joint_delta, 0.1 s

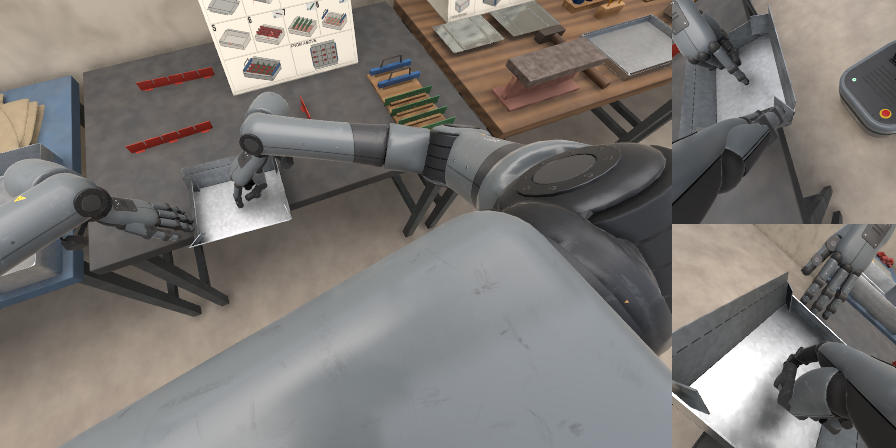R joints 35 33 -51 91 63 -65 -35, 530 -61 822, -2 -17 -98, 14 97 -17, 0, tips 36 77 94, 30 110 121, 6 40 65, -13 37 60. L joints 53 62 -74 103 79 -62 -31, 509 221 861, -7 44 -90, -11 89 44, 28, tips 58 -103 74, 33 -143 97, 6 -152 103, -22 -144 97. Torso joints 726. Base. Camera 99 -31 1458, 36 -21 -91, -50 -87 0

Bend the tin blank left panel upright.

R510487473478477485511500t500500500i499493502m500500500r500499500 L499506503489511498481501t501500501i500499500m500499498r500500500 T499 B500500500
